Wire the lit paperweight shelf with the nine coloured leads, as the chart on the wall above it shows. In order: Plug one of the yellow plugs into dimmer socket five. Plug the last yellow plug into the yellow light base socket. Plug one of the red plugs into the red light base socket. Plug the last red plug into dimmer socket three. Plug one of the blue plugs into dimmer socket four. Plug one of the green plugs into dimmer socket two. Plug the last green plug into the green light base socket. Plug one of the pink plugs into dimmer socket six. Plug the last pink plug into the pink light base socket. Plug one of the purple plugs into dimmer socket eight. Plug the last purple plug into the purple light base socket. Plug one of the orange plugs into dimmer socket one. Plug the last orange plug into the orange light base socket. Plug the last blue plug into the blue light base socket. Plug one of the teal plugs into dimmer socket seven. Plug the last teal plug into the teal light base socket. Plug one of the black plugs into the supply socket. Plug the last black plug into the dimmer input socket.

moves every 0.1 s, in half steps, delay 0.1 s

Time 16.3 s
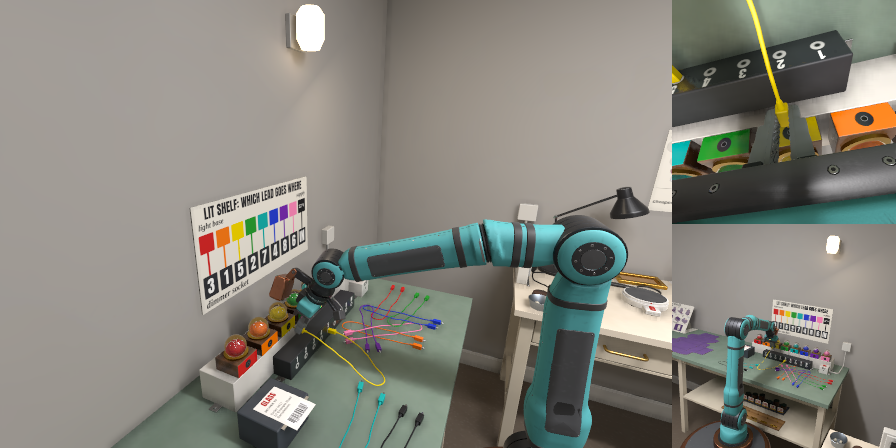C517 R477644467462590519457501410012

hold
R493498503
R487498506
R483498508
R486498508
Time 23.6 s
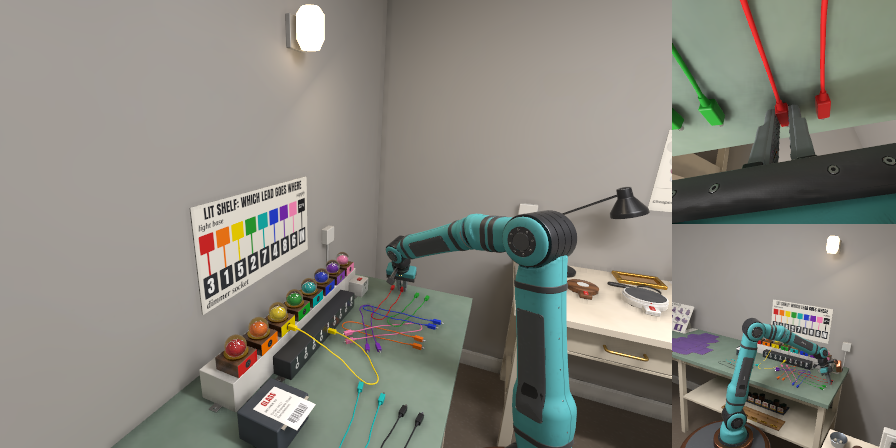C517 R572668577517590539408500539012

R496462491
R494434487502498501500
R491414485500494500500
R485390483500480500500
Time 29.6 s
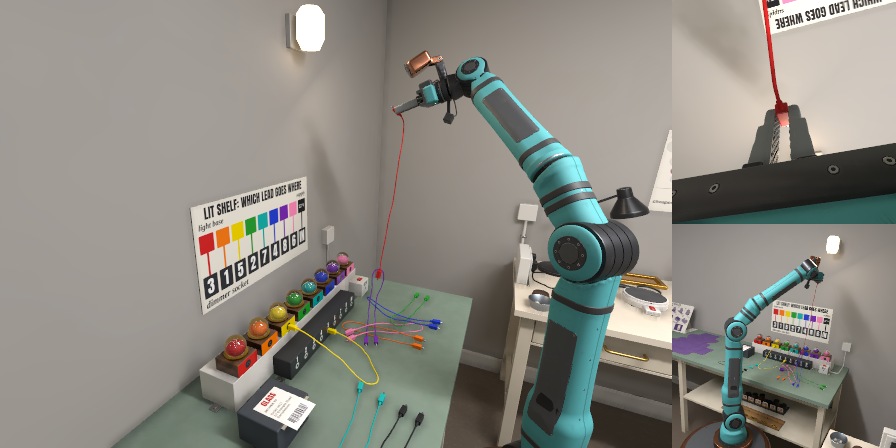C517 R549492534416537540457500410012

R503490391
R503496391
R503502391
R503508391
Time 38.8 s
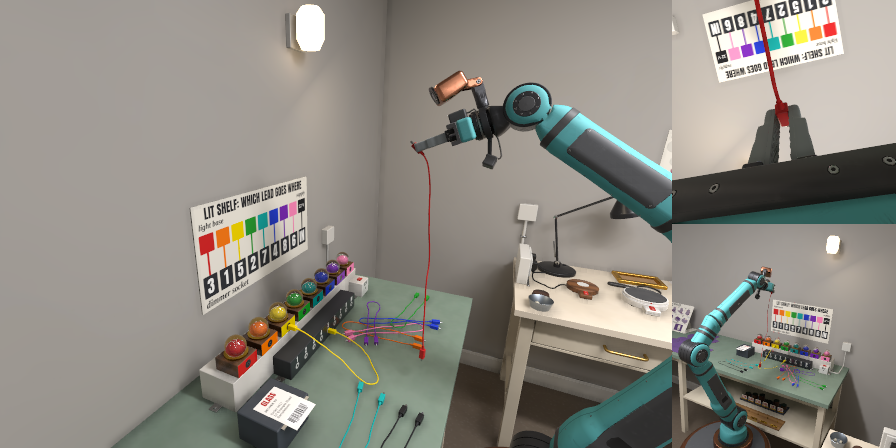C517 R550515461416537540457501410012

hold
hold
hold
hold
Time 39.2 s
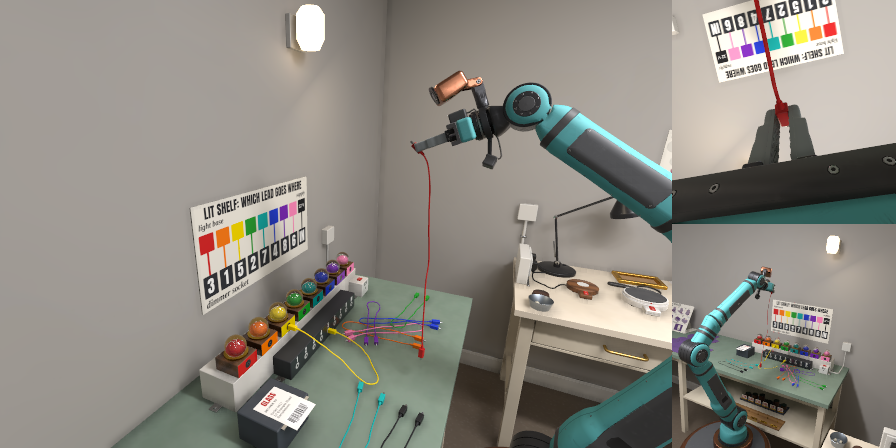C517 R550515461416537540457501410012

hold
hold
hold
hold
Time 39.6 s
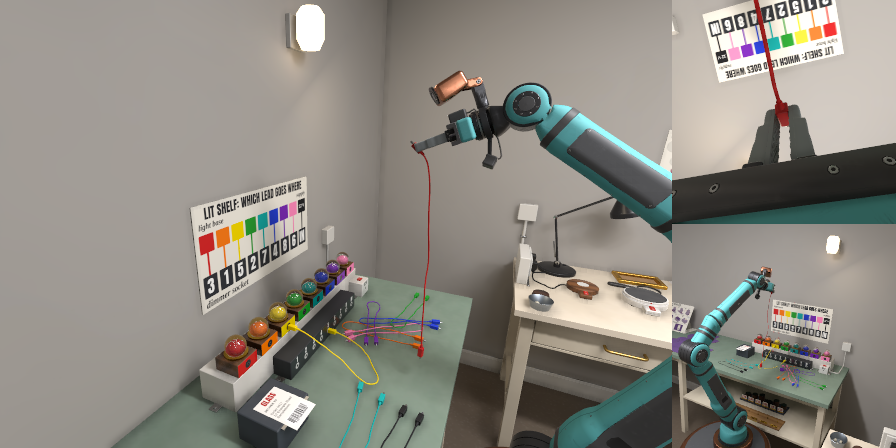C517 R550515461416537540457501410012

hold
hold
hold
hold
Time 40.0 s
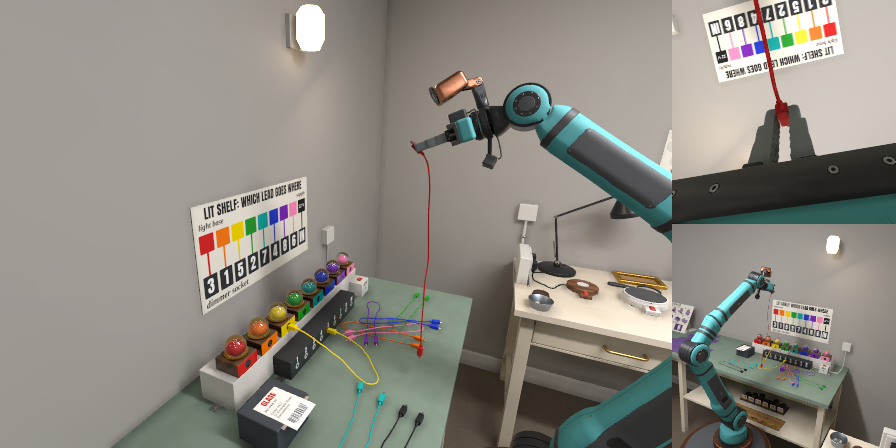C517 R550515461416537540457501410012

R500516500498500499500
R499536497496500495500
R502560489495500490500
R505578477494500487500
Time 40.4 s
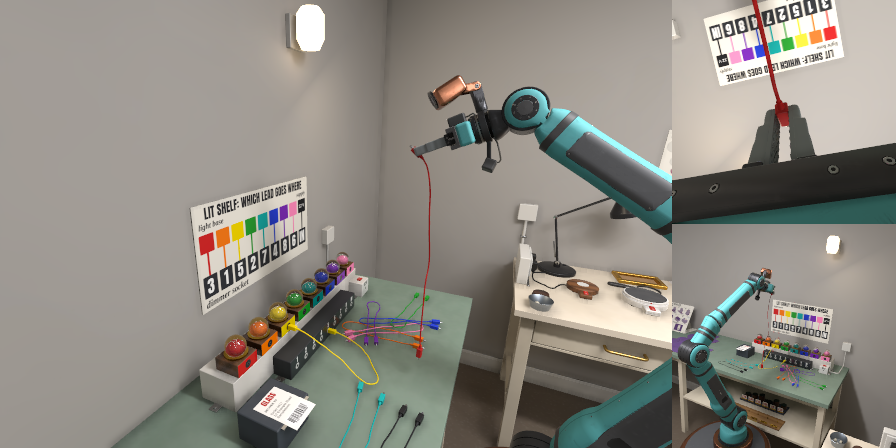C517 R549518461417539540457500410012

R509588459493500484500
R513590442492500486500
R516582432492500486500
R514570433493500489500
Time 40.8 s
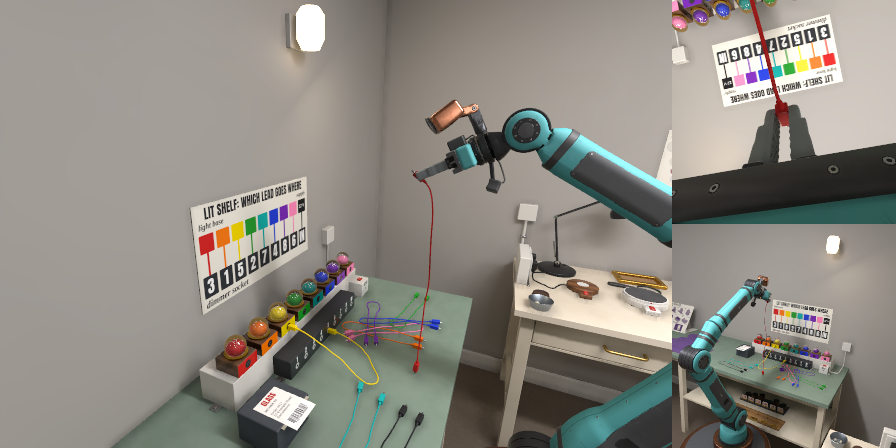C517 R551534452421548538457500410012

R512558436495500490500
R511552438495500490500
R509550437
R506548438495498492500
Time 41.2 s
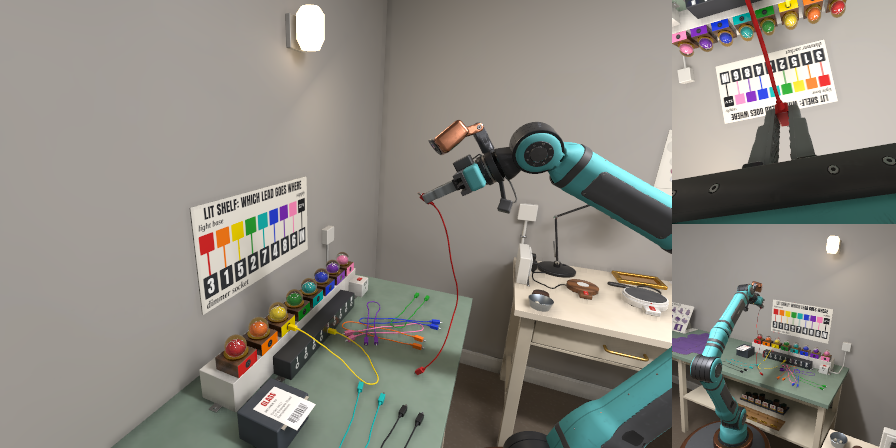C517 R554544442424553538456501410012

R501548439495498492500
R496550439495498490500
R496550439495500490500
R488556433495500490500
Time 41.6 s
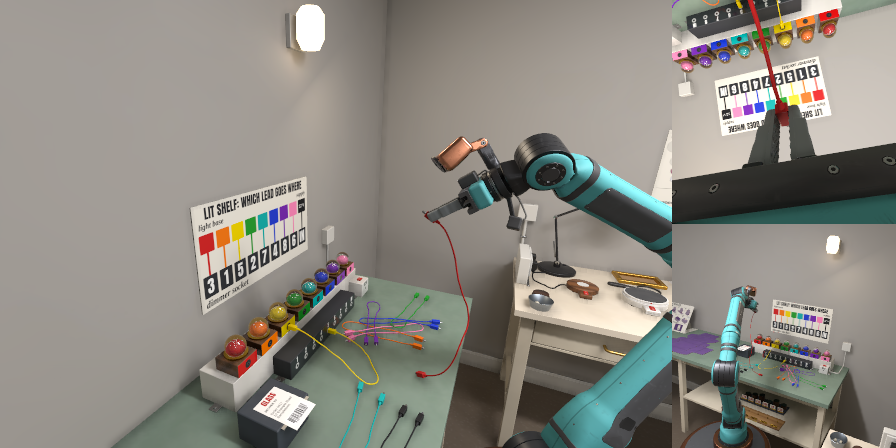C517 R554551433426557536457501410012

R477564427493500489500
R465572421493498489500
R443582417492498486500
R420592417492498483500
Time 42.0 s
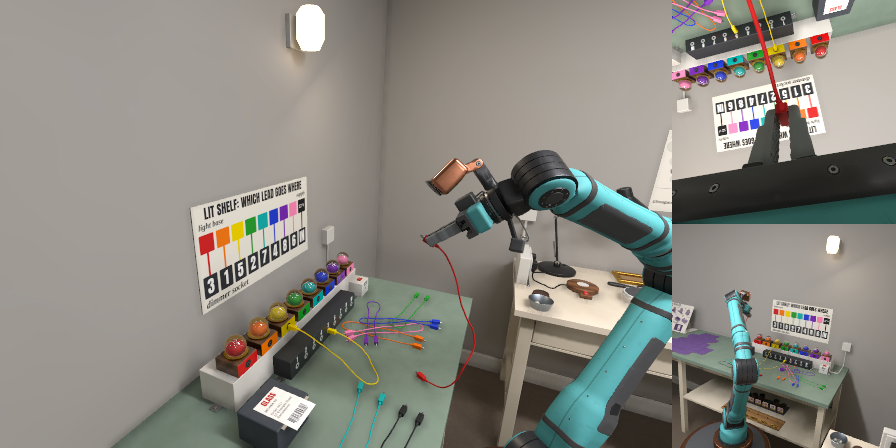C517 R550561422429562534456500410012

R395598427492500483500
R376600441492500483500
R365598463493500484500
R361594484492500486500
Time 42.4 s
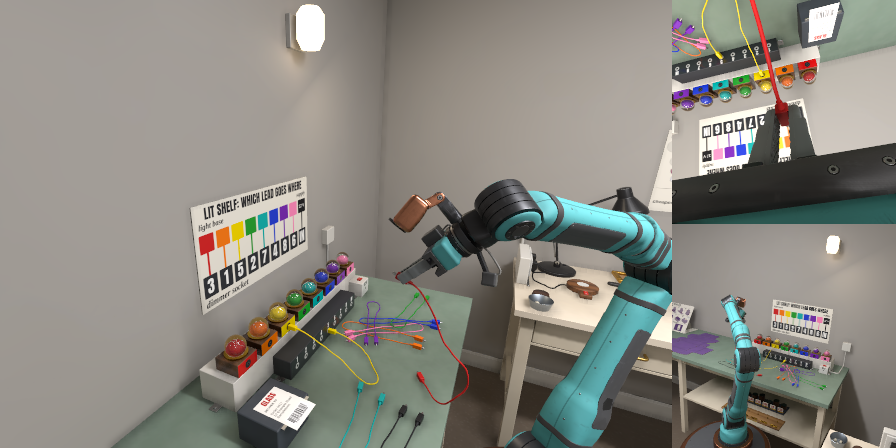C517 R533578411436570531457500410012

R359594503492500486500
R361594519492500486500
R363596527492500486500
R367598532492500486500
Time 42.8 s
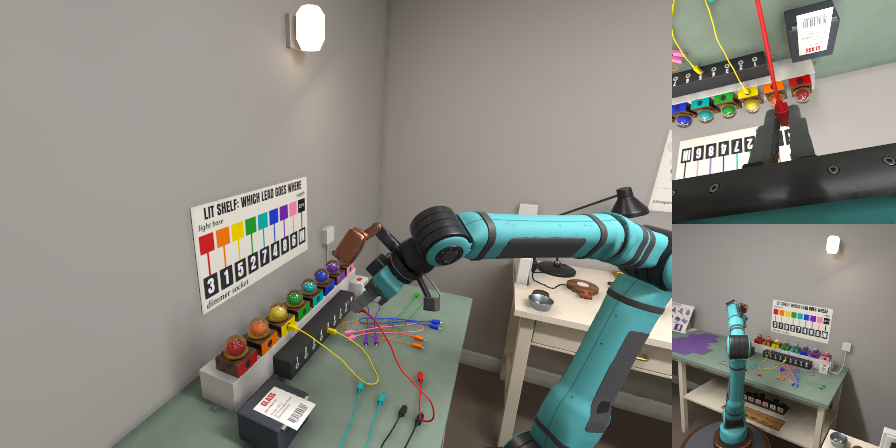C517 R507596411443577528457500410012

R371604532492500483500
R375610533492500483500
R381614527490500482500
R388618524490500482500
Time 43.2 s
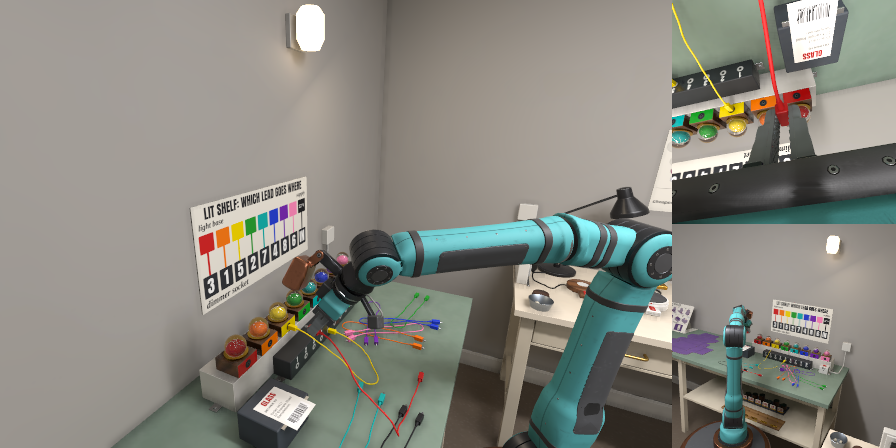C517 R488612416450583524457500410012

R398612523492500483500
R405602528492500486500
R414584531495500490500
R423570532
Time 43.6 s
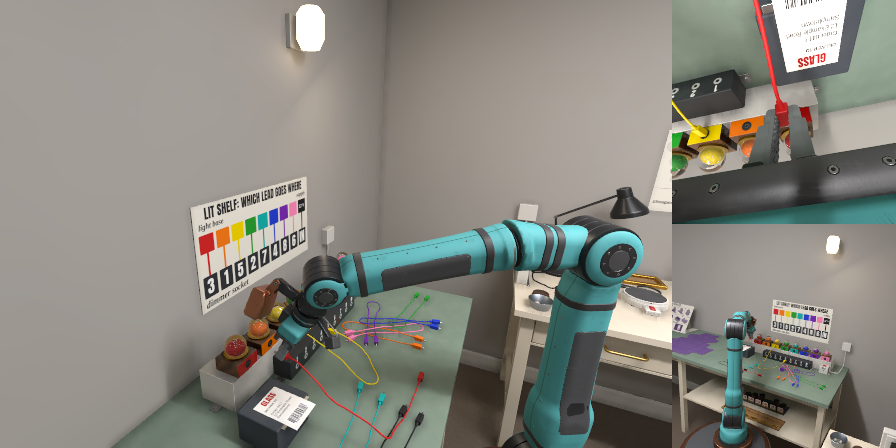C517 R468632421460589520456500410012

R436558531
R451550526
R464540520
R477530514
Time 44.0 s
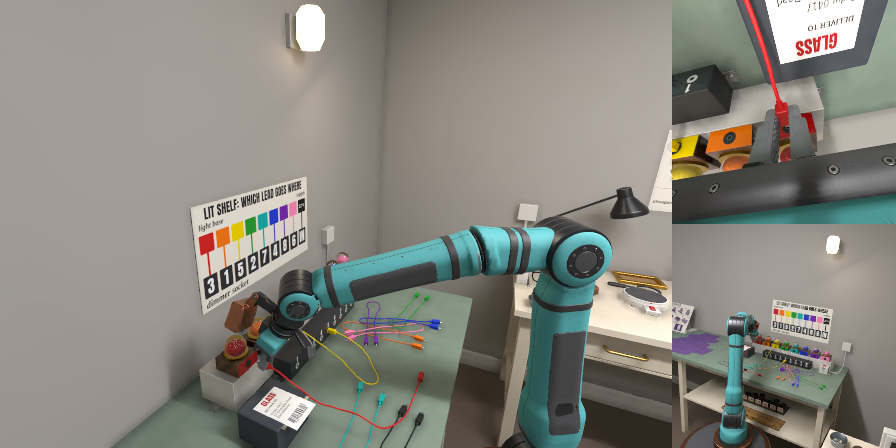C517 R459641425461590519457500410012

R487518509
R495508504
hold
hold
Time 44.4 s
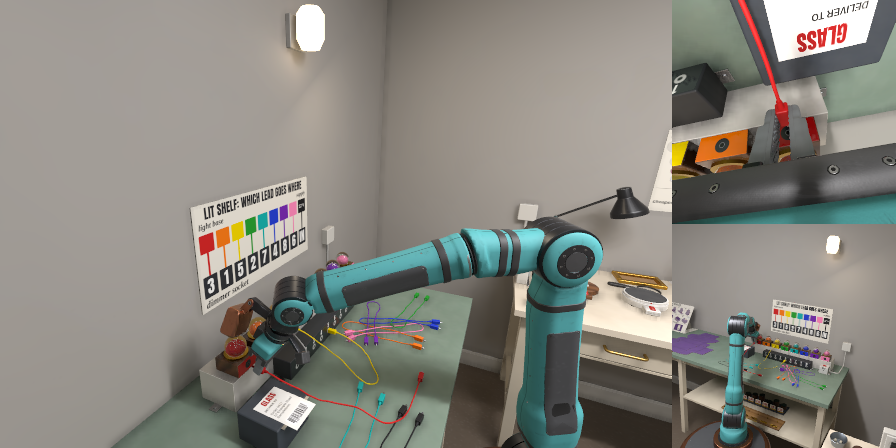C517 R457644426461590519457500410012

hold
hold
hold
R505496503
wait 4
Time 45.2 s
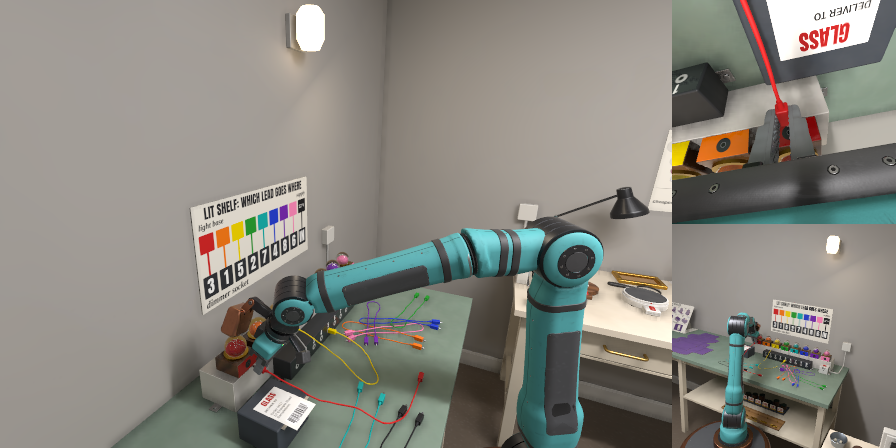C517 R457644427461590519457500410012

R495496504
R489496507499500497500
R485496509
R485496509
R486496508
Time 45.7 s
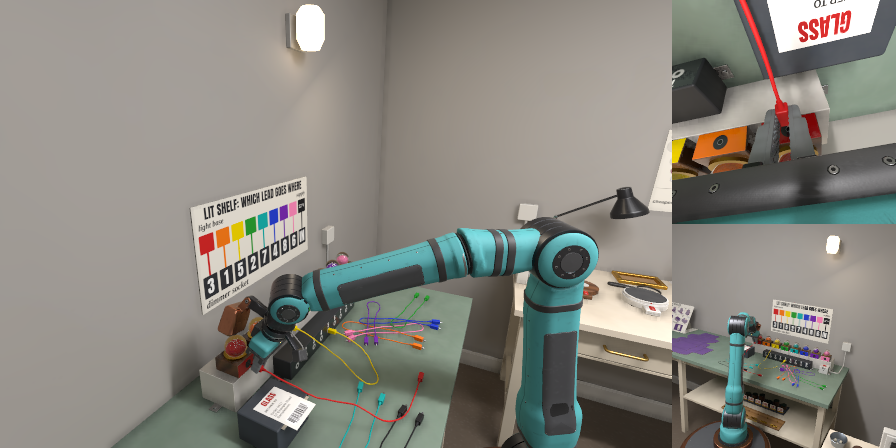C517 R455644428462590519457501410012

R486496508
R483498508
R482498510
hold
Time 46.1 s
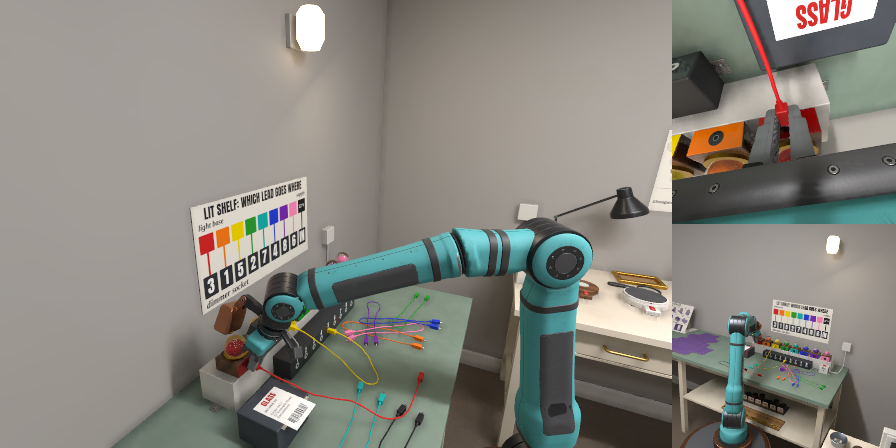C517 R453644429462591519456501410012

hold
hold
hold
hold
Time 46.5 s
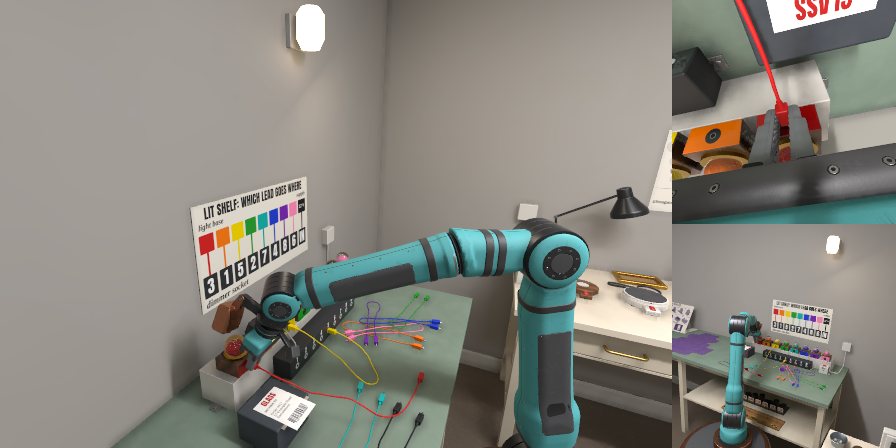C517 R452644429463591519456501410012

hold
R498498503501500503510
R500500500501500503507
R504500498501500503510
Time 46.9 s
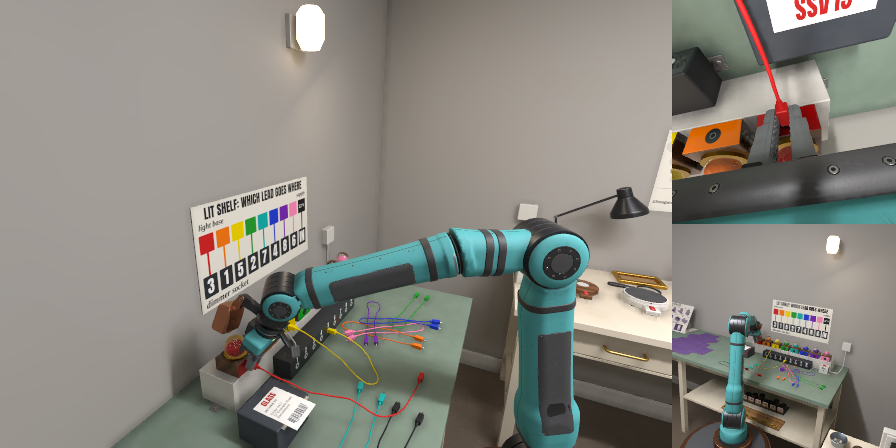C517 R451644430462591519456501410019

hold
R509494496
hold
R506496499
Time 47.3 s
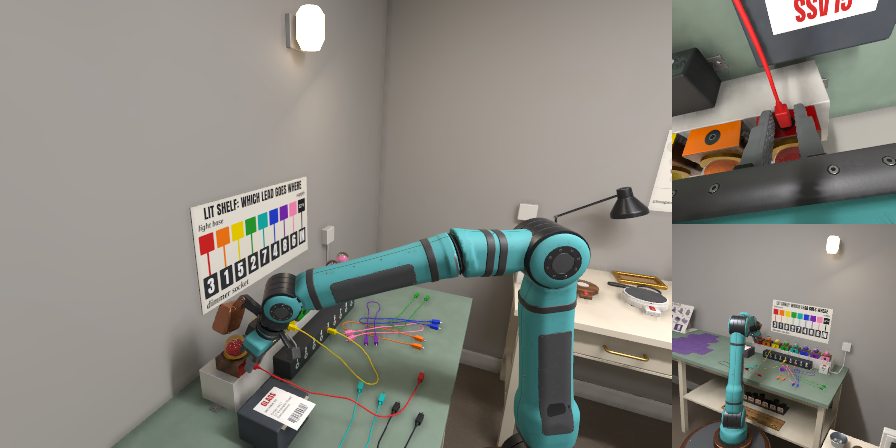C517 R452644429462590519456500410023

R519488493
R538476484
R571464476500510500500
R600462476500522500507
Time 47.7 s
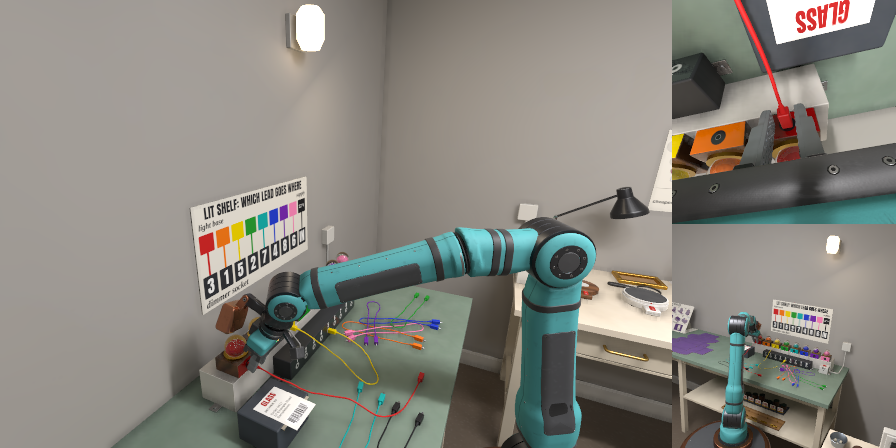C517 R455642428462590519456500410023

R628470484500538500500
R645484499501552503500
R653502516501562503500
R654516528503570502500
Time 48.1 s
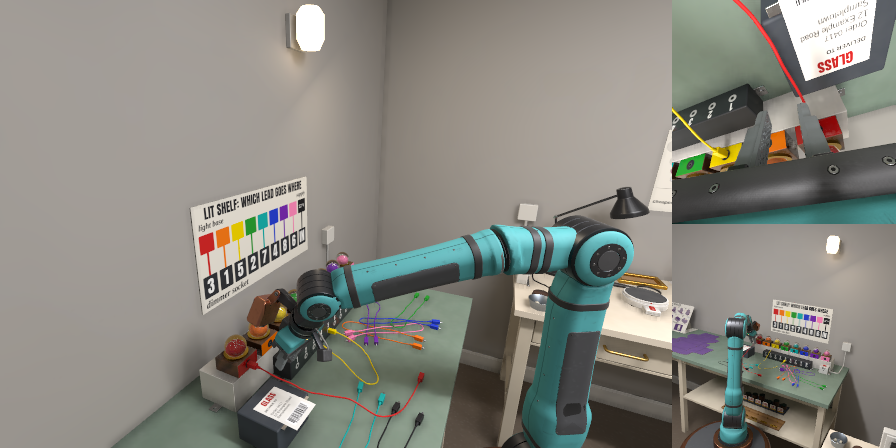C517 R479638426467590529434500425030

R652524536503576499500
R651528538504580500500
R652528541504584500500
R654528540504584500500
